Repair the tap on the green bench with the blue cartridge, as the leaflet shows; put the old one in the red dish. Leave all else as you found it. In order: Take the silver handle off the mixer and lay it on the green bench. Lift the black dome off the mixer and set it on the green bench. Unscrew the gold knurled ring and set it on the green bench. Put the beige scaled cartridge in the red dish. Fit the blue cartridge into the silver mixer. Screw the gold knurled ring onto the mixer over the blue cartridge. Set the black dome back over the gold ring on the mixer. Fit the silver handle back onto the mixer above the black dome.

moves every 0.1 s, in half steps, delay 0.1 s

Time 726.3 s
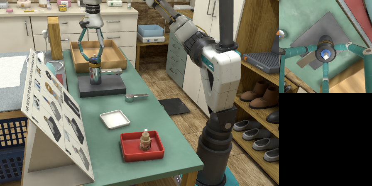C529 R455609521500600500440500580048t500470698i527515699m474516699e511541593

hold
R502500498i479490494
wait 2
Rt500507499i489495498m511495498
Rt500499500i500499500m500500501
Ri501500500m499500500
R502496498500498500500t500499500i501501500m499501500
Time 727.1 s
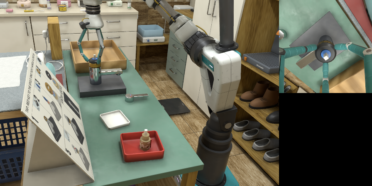C529 R455610521500600500440500580051t500469699i528516699m472516700e511541593

R502476498500500500500t500498500i501501500m499501500
R505454497t500497500i502501500m498501500e509484494
R516436491t500495500i504502500m496502500
R534436482i504502500
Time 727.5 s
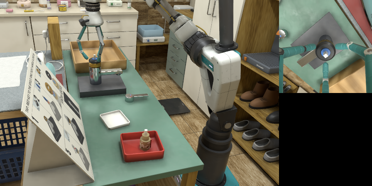C529 R456604520500600500439500580057t500465699i530517699m470518700e512539592

R562456463500496500500t500497501
R592484444500494500500i501501500e504496501
R612510431500492500500e498504502
R621528429500492500500m499500500e484518501
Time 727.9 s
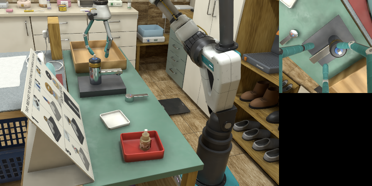C529 R468600512500600500437500578063t500462700i533519699m468519700e514536591

R616546432500490500500e480518496
R610562435500490498500
R596580443500490498500
R583592450498492498500
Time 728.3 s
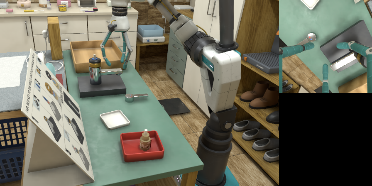C529 R487610501499600501433499574063t500462700i533519699m467519700e511537589

R564604463498492498500
R548606474498494500500e472524487
R530592483498494500500e475524491
R516570491e480522496
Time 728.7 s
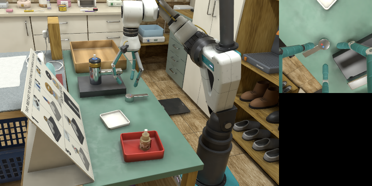C529 R496627496500600501430499571063t500462700i533519699m467519700e506540585

R509540496
R504518499
hold
hold
